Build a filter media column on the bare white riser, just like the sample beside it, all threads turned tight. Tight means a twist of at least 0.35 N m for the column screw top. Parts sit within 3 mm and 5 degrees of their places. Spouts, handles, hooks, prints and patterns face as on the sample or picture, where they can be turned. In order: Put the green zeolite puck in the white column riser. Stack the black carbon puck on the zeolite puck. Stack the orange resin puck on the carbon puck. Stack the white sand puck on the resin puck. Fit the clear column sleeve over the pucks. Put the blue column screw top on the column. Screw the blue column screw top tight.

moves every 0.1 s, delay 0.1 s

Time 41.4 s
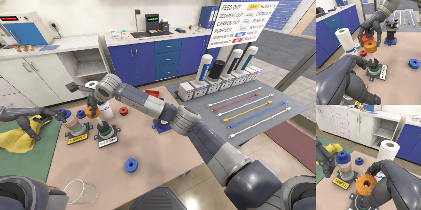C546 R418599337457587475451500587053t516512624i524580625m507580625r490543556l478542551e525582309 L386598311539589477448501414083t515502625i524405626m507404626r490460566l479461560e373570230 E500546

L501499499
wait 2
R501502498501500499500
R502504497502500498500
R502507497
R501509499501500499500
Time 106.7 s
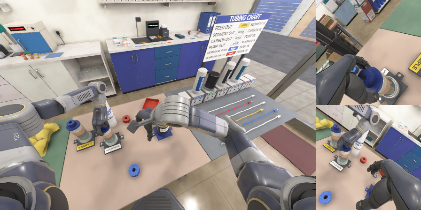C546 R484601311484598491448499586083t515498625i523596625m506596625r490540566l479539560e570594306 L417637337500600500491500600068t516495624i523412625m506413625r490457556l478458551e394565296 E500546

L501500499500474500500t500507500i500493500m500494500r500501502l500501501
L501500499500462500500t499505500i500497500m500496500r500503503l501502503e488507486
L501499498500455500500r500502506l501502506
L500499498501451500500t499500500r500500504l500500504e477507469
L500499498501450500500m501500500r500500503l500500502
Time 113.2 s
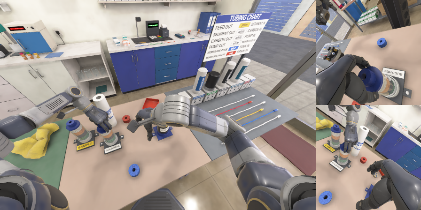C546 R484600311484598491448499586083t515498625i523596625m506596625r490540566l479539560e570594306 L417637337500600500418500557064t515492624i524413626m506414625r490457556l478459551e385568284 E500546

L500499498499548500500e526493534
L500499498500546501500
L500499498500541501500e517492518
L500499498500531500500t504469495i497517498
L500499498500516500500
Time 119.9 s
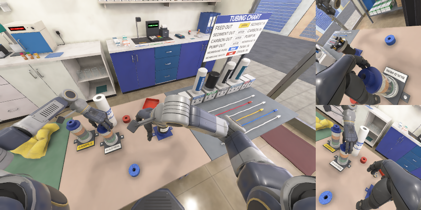C546 R484601311484598491448500586083t515498625i523596625m506596625r490540566l479539560e570595306 L417637337499600500400499500078t515500625i524407626m506407625r490460565l479462558e376578263 E500546

L501499498500450500500l500499501
L502499498501451500500e493492463
L502499499501456500500l500499501
L501499499500461500500
L502500499500464500500e498493489
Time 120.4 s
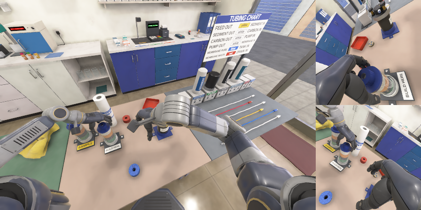C546 R484600312484598491448499586083t515498625i523596625m506596625r490540566l479539560e570594306 L417637336499600500432499426078t515500625i524407626m506407625r490459566l479461559e373575247 E500546

L503500498500465500500e503519489
L503499499500464500500e511546492
L500498500501461500500e519559499
L499499500501456501500
L500499500500452501500
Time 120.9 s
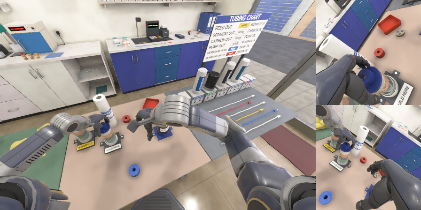C546 R484600312484598491448500586083t515498625i523596625m506596625r490540566l479539560e570594306 L417637336500600500504500400078t515500625i524407626m506407625r490459566l479461559e379593243 E500546

L501499500500456501500
L501500499500464501500
L501500499499479501500
L501500498499493501500
L500500498
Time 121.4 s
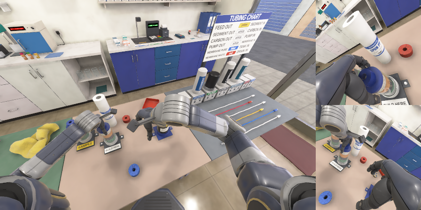C546 R484600312484598491448500586083t515498625i523596625m506596625r490540566l479539560e570594306 L417637336500600500561500421078t515500625i524407626m506407625r490459566l479461559e385602255 E500546

L500500498500500500500
hold
Lt500496500i500503500m500504500
L502499500500502500500t500489500i500511500m500512500
L502499500500506500500t500489500i500511500m500512500
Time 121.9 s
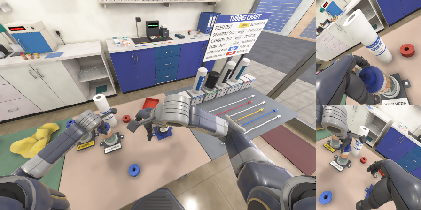C546 R484600312484598491448499586083t515498625i523596625m506596625r490540566l479539560e570594306 L417637336500600500562500421074t515498625i524409626m506409626r490459566l479461559e385602255 E500546

L501499498500514500500t500489500i500498500m500499500
L502499497499524500500t500495500i499501500m500502499e489487480
L502499498499536500500t501484499i499508500m500509498r500500498l500500498
L501500499500545500500t501474497i499517499m500517497r500500497l501500497
L501500498500546499500t501472496i499517499m500518497e485469479
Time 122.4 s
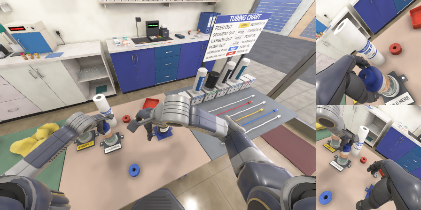C546 R484600311484598491448499586083t515498625i523596625m506596625r490540566l479539560e570594306 L417637336499600499520499402065t515491625i524411625m506412625r490459564l479461558e379594244 E500546

L501499498500542499500t502470495i498518499m500519497r500500497l501499497
L500499498500539500500r500500497
L500499498500539500500l500500498
L500499498500539499500r500500497l500500498
L501499499500542499500
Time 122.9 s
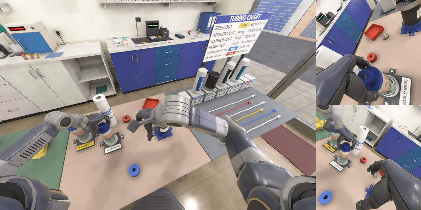C546 R484601311484598491448500586083t515498625i523596625m506596625r490540566l479539560e570595306 L417637336499600499445499417063t516491625i524412625m505413625r491460560l479460554e375584244 E500546

L501499499500547500500t501471495r499499497l500499498
L501499498499550500500
L501499498499552500500e507493549
L501499499500553500500m501518497r500499499l500499499
L501499498500554500500t496470495i500518499e515486553
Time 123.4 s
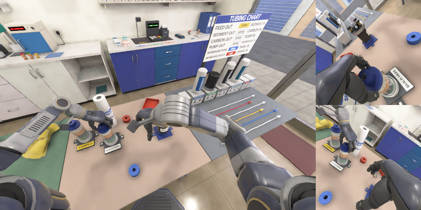C546 R484600311484598491448500586083t515498625i523596625m506596625r490540566l479539560e570594306 L417637337499600500400499493063t521491625i523412625m504414625r490459557l478459552e379583266 E500546

L501499497500548500500t489470495r500499499
L501499498500498500500t483470495r500499499
Lt481470494
Li499515499m502517497
hold
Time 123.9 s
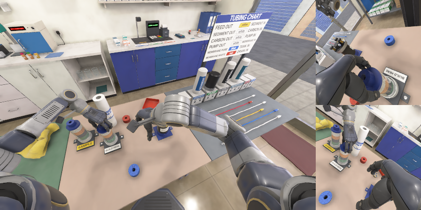C546 R484600311484598491448499586083t515498625i523596625m506596625r490540566l479539560e570594307 L417637337500600500402500520063t517491625i524414626m505413626r490457556l478458551e380582271 E500546

hold
L502498502t495473496i499513499m501517497
L502497501t496487499i499506500m501508499
L501496501t499500500i499500500m499500500e500496503
L501495501t499501500i500498500m500498500e499493502
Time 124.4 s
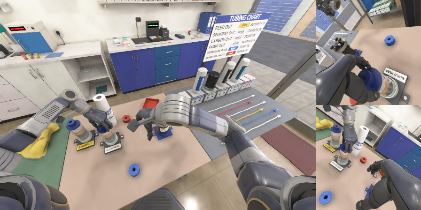C546 R484600312484598491448500586083t515498625i523596625m506596625r490540566l479539560e570594306 L417637336500600499402500520064t518492625i525414626m505413626r490457556l478458551e380582271 E500546

L502490501t499503500i500497500m500497500
L502485500t499503500i500497500m500496500
L502479499t499510500i499492500m500491500r500502502l500501501
L501474497t498512500i499490500m501490500r500502506l501502505
L497473494t498508500m501495500r500500505l500501503
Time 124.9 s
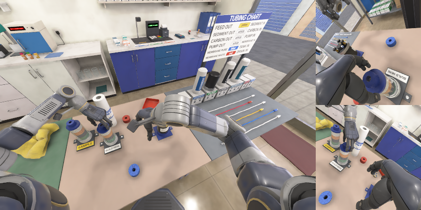C546 R484600311484598491448499586083t515498625i523596625m506596625r490540566l479539560e570594306 L417629337500600500402500521081t517501625i524405626m505404626r490459557l478459552e379577271 E500546

L493476488500499500500r500500503l501502503e494489491
L485481476r500500502l501502503e490490478
L476488464500499500500r500500502e488494465
L472493458500498500500r500500502l500500502
L472496457r500500502
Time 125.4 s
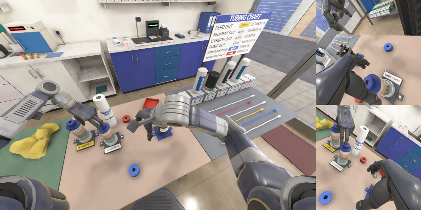C546 R484600311484598491448500586083t515498625i523596625m506596625r490540566l479539560e570594306 L408619325500600500402500519091t515506625i524400626m506401626r490459563l479462557e374574255 E500546

L472498458499498500500r500500502l500500501
L472499459r500500502l500500501e498498461
L475499461500499500500e499491464
L478500465500499500500r500501501l500499501e500486468
L484500474e501490478
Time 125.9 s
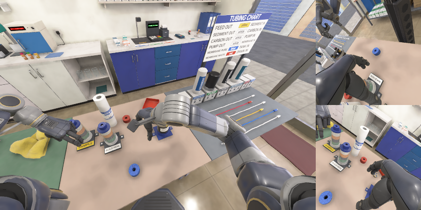C546 R484600312484598491448500586083t515498625i523596625m506596625r490540566l479539560e570594306 L394618305500600501401500517091t515506625i524400626m506401626r490459566l479462559e373573237 E500546

L491500485499499501500e501495489
L497500493
L500500498500500500500
hold
hold
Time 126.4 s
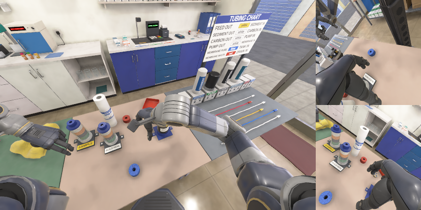C546 R484600312484598491448500586083t515498625i523596625m506596625r490540566l479539560e570594306 L389619297500600500401500515091t515506625i524400626m506401626r490460566l479461560e373570230 E500546

hold
hold
hold
hold
hold
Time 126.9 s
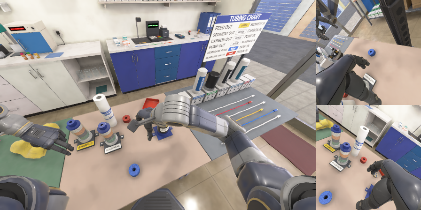C546 R484600312484598491448499586083t515498625i523596625m506596625r490540566l479539560e570594306 L389619297500600500401500515091t515506625i524400626m506401626r490460566l479461560e373570230 E500546

hold
hold
hold
hold
hold
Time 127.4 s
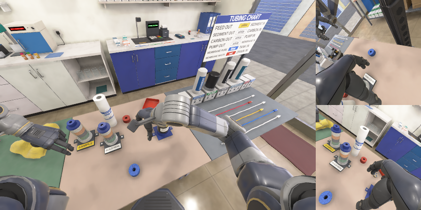C546 R484600312484598491448499586083t515498625i523596625m506596625r490540566l479539560e570594306 L389619297500600500401500515091t515506625i524400626m506401626r490460566l479461560e373570230 E500546

done
